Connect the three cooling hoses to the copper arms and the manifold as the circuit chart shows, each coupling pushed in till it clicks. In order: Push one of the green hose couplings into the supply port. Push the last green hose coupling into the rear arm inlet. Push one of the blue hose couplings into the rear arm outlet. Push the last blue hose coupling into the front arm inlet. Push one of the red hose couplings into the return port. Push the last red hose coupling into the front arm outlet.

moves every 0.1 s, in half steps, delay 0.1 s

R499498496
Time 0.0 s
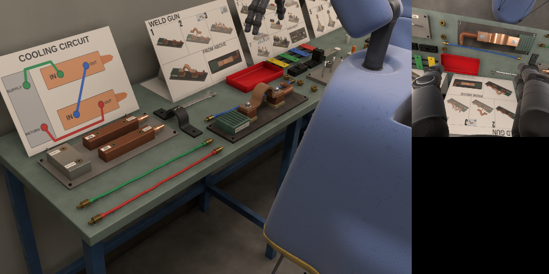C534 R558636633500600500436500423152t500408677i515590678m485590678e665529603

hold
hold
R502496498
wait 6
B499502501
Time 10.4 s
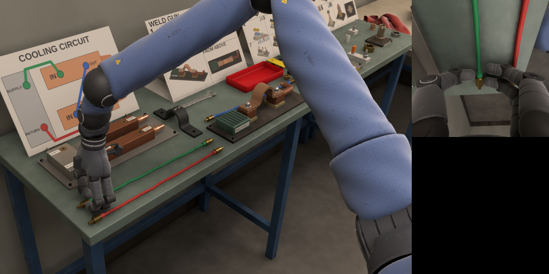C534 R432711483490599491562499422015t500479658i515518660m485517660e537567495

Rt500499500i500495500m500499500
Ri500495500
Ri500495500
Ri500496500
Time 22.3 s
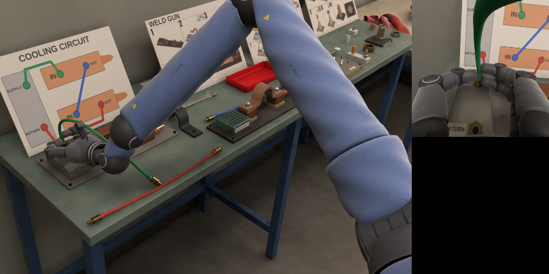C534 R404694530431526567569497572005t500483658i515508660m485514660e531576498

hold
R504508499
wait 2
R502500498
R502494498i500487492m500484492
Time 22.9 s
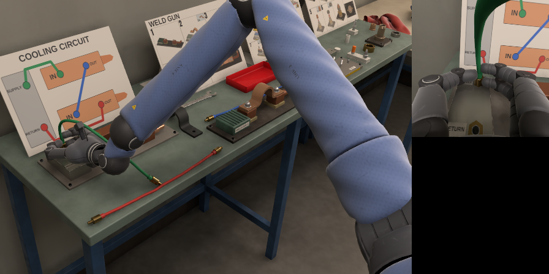C534 R404694530431526567569498572005t500483658i515508660m485514660e531577498

R502492498t500511493i500493494m500490494
Rt500500498i500506498m500502498
Rt500492501i500514500m500510500
Rt500491501i500515500m500511500
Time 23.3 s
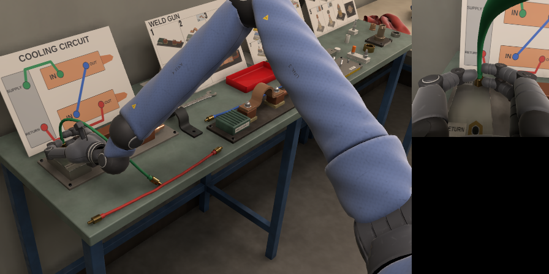C534 R404694530431527567569497572007t500483658i515511660m485514660e531576498

Rt500491502m500510501
Rt500496500i500505500m500504500
Rt500499499i500501500
Rt500501499m500499500
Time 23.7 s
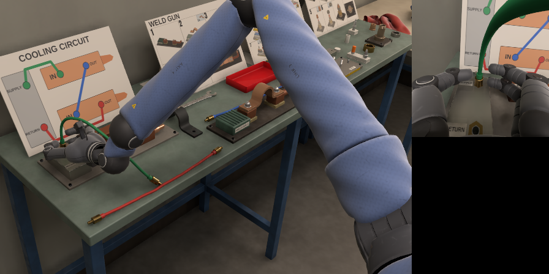C534 R404694530431527567569497572028t500474659i515524660m485525660e531576498

Rt500501500
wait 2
R517488483498500498500
R534478467495498497500
R548464452495498495500
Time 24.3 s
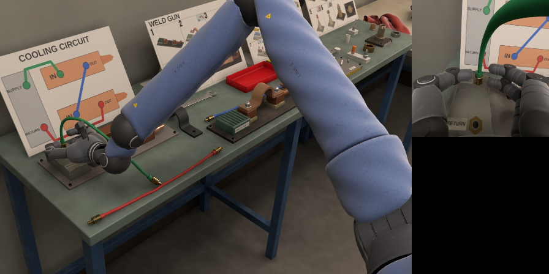C534 R406693527431528567569498572027t500474659i515525660m485524660e533576498

R557456445
R567450434497500496500
R574444427495500495500
R577438422495500495500
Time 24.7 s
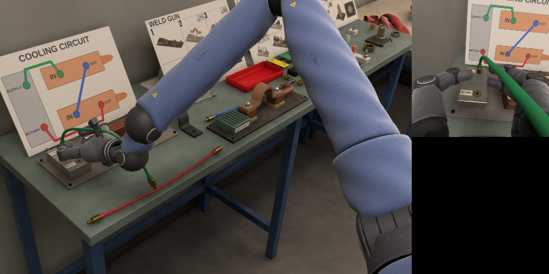C534 R419684515431532565568498574027t500474659i515525660m485524660e545570500

R581436422497500496500
R581438422497500494500
R580444428495500493500
R574462449490500488500
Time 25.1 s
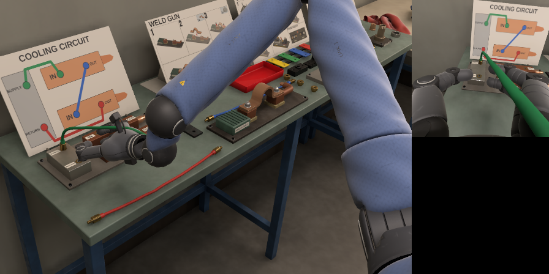C534 R436671498431537562566498575027t500474659i515525660m485524660e558562499

R566482471487498484500
R562494482484496483500
R560498485484496481500e588488502
R557502489481494477500e581464479
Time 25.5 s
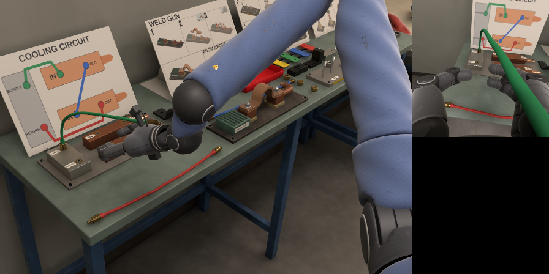C534 R451669492433550555564499577027t500474659i515525660m485524660e575558500

R553504492481492477500e582458472
R554508496479492477500e578464473
R557510499479492477500e580484483
R567516500475490474500e591508495
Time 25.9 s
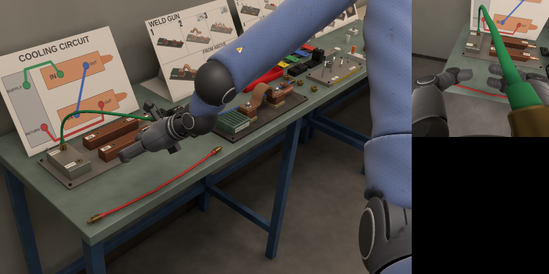C534 R462671491440567544559500581027t500474659i515525660m485524660e591549493

R577524500472488471500
R574532494477490474500
R562548484484494483500
R545554479492496489500
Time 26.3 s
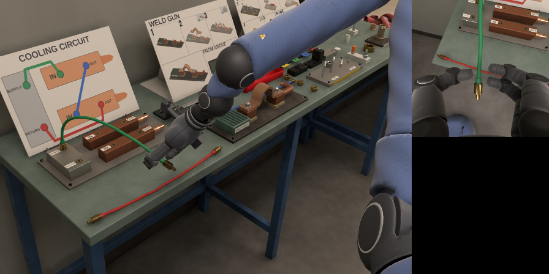C534 R478679490451583527553504585027t500474659i515525660m485524660e609550492

R531548482
R520530488
hold
hold
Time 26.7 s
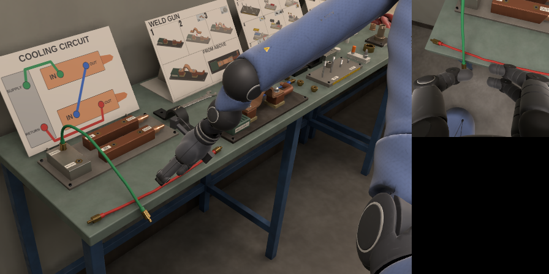C534 R484688487453585524552504585027t500474659i515525660m485524660e611555495

R502496498
R502498498
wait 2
R502498498
hold
R500498498
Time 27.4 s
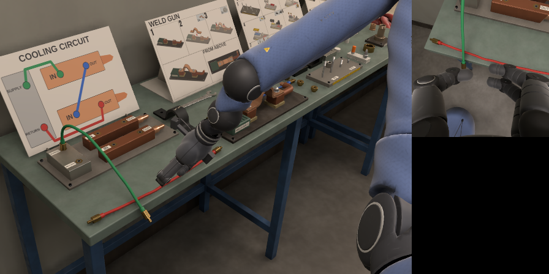C534 R484688487453585524552504585027t500474659i515525660m485524660e611555495

hold
hold
R486504482500508500500
R470512469500514500500e434524529
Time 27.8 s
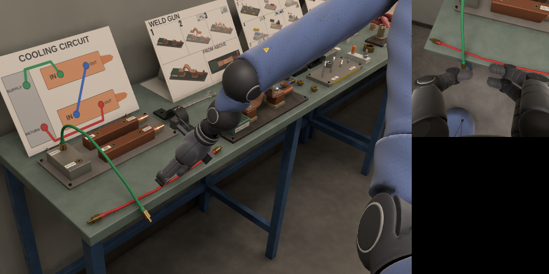C534 R484688487453585524552504585027t500474659i515525660m485524660e611555496

R461516465500516500500e427550542
R463514468500516500500e429560546
R468512469500514500500e428554538
R470510471500514500500e428544528
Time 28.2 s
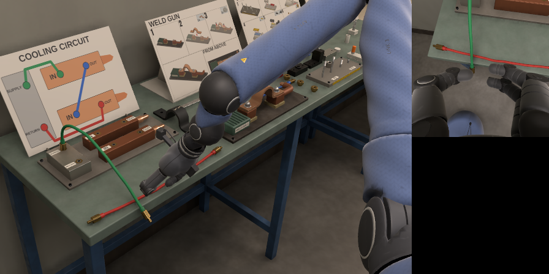C534 R476692481456585529561505579027t500474659i515525660m485524660e595562502

R472510471502514502500e425526514
R472510471502512502500
R470510471502512500500
R475506474500510500500
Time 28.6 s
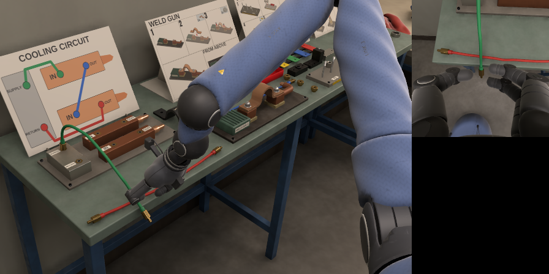C534 R469695475460585534570504571027t500474659i515525660m485524660e577565504

R487502484
R499498496500502502500
hold
hold
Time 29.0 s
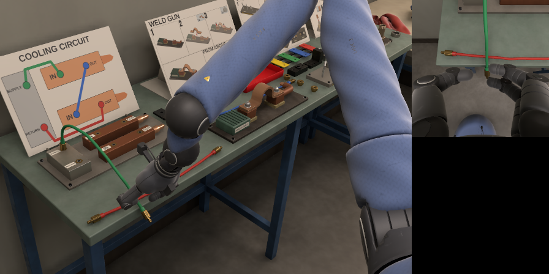C534 R466696472461585536573504568027t500474659i515525660m485524660e566560499

R507504503508496511500
R512510510516492521500
R517514515521492527500
R516516517524492528500
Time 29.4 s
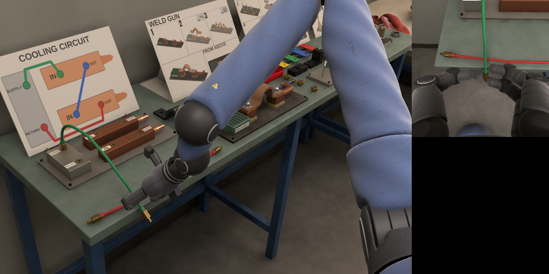C534 R467698474452577541570506571027t500474659i515525660m485524660e568564502

R507516515521494523500
R496518513513498514500
R488516510
R487514508t500504500i500496500m500496500
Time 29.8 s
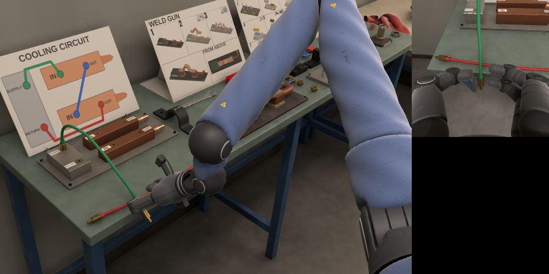C534 R467702479441565547567507574027t500474659i515525660m485524660e569575508

R494508503t500505500i500495500m500495500
R500500500i500495500m500495500
Rt500503500i500495500m500495500
Rt500503500i500495500m500495500
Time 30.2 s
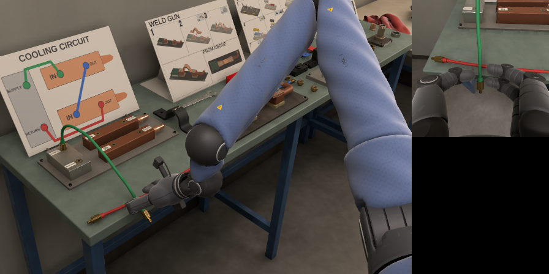C534 R466704480441565548567506574019t500479659i515520660m485520660e569578510

Rt500503500i500495500m500495500
Rt500503500i500495500m500495500
Rt500504500i500495500m500495500
Rt500504500i500495500m500495500
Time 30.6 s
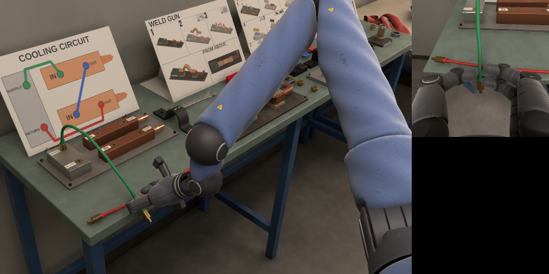C534 R466704480441565548567507574009t500482659i515514660m485514660e569578510

Rt500504500i500495500m500495500
Rt500504500i500495500m500495500
Rt500505500
Rt500505500
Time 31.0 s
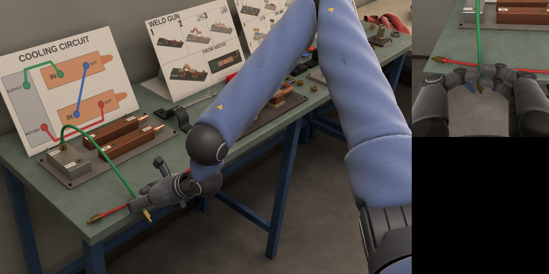C534 R466704480441565548567507574000t500487659i515508660m485508660e569578510

Rt500501499i500498499m500498499
Rt500506496i500494497m500494497
Rt500510492i500490494m500491494
Rt500514490i500488493m500488493
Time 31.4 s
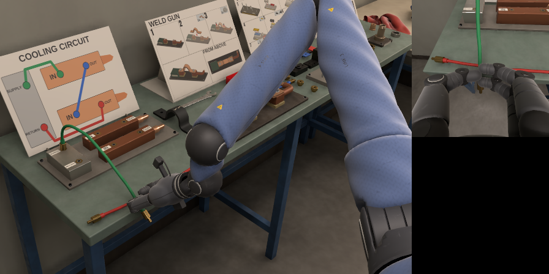C534 R466704480441565548567507574000t500492657i515505659m485504659e569578510

Rt500507496i500494497m500494497
Rt500503498i500498499m500498499
R501496496t500500501i500501501m500501501
R501496494t500498501i500503501m500503501
Rt500498501i500503501m500503501
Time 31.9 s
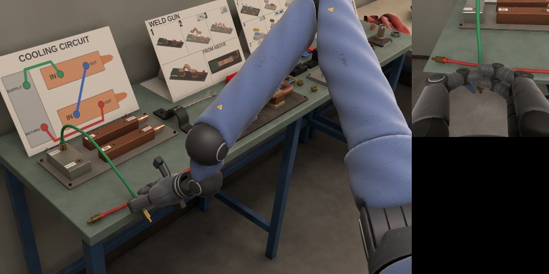C534 R466703480441565548567507574000t500492657i515504659m485504659e569578510

hold
Ri500501500m500501500
Rt500502499i500498499m500498499
R494496503t500501499i500499499m500499499
R480496512t500494500i500506500m500506500
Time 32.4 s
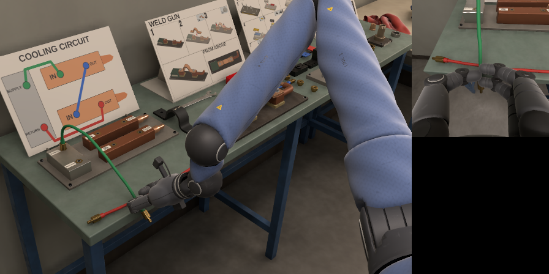C534 R466703480441565548567507574000t500491658i515506659m485506659e568578509

R478496514t500486501i500513500m500513500
R489496506t500484501i500517501m500517501
Rt500489501i500513501m500513501
hold
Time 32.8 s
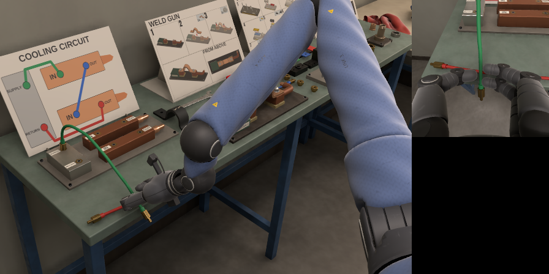C534 R462703482441565548567507574014t500480658i515517659m485517659e569579510

R502498498
R502498498
hold
hold
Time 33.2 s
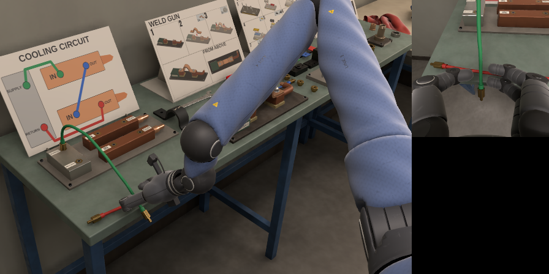C534 R462703482441565548567507574026t500475658i515524660m485524660e570580511

R511496492498498498500
R518498486497496496500
R521498484497496494500
R519498484497498494500
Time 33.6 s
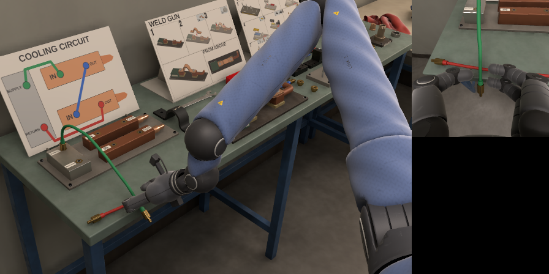C534 R465704481441567545565507575027t500475659i515524660m485524660e573581512

R510496488497498496500
hold
R502498498
Rt500506500i500496500m500496500
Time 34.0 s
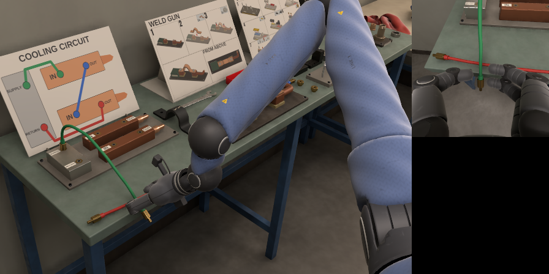C534 R466704479442569544564506576027t500475659i515524660m485524660e575581512

Ri500495500m500495500
Rt500506500i500495500m500495500
Ri500495500m500495500
Rt500502500i500495500m500495500
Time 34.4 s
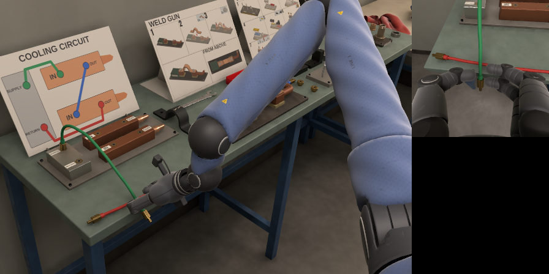C534 R466704479442569544564506576016t500481659i515519660m485519660e575581512

Rt500502500i500495500m500495500
Rt500503500i500495500m500495500
Rt500504500i500495500m500495500
Rt500504500i500495500m500495500
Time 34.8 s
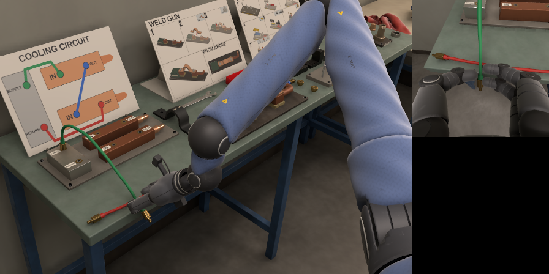C534 R467704479442569544564506576007t500483659i515513660m485513660e575581512

Rt500504500i500495500m500495500
Rt500504500i500496500m500495500
Rt500504500i500497500m500497500
Rt500500499i500499500m500499500
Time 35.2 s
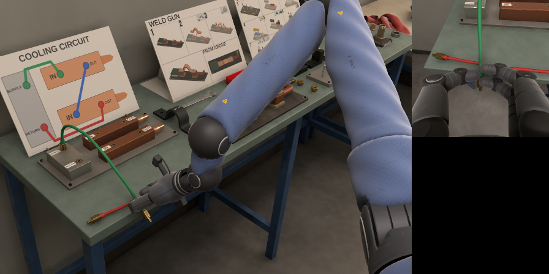C534 R467704479442569544564506576000t500488659i515508660m485508660e575581512

Rt500504497i500496498m500496498
Rt500509494i500492495m500492495
Rt500514491i500488493m500488493
hold
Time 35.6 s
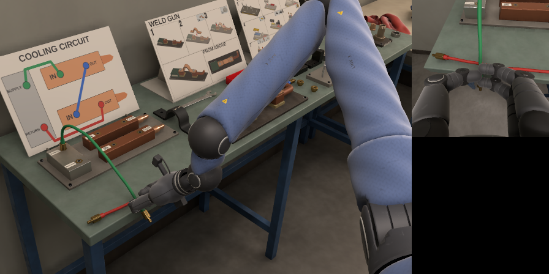C534 R466704479442569544564506576000t500493656i515504658m485504658e575581512

Rt500506497i500495498m500495498
Rt500502500i500499500m500499500
Rt500499501i500502501m500502501
Rt500497501i500503501m500503501
hold
Rt500499500i500501500
hold
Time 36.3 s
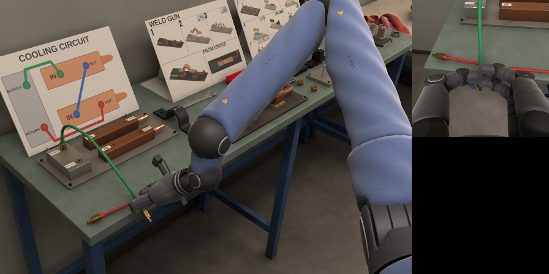C534 R466704479442569544564506576000t500491657i515506660m485506660e575581512

R504496497t500495501i500506500m500506500
R505498495500502498500t500487503i500514501m500514501
R507506493496504491500t500485501i500517500m500517500
R506514491493506483500i500513500m500513500
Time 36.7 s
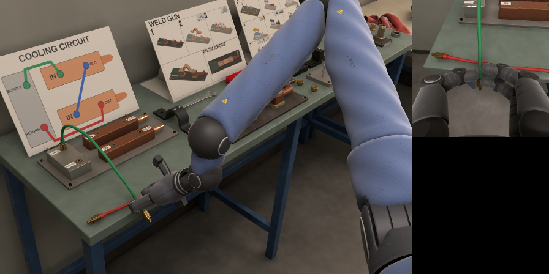C534 R467704479443570544565506576009t500483659i515514660m485514660e575580511

R506514491492508481500t500494500i500507500
R507512493493506483500t500498500
hold
R504498499
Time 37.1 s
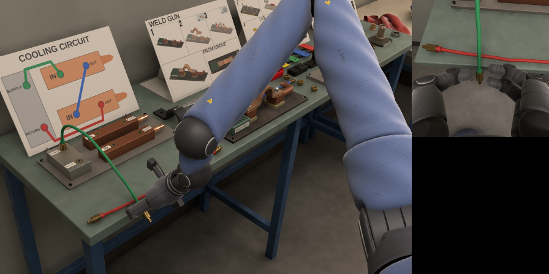C534 R469708478454578542569501572027t500475659i515524660m485524660e565572506

hold
hold
R496504501498502498500
R491514508497502496500
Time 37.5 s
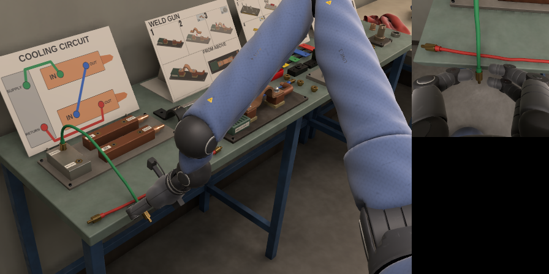C534 R469708478455579542569502572027t500475659i515524660m485524660e565572506

R488520510497500496500
R490518510
R495510505
hold
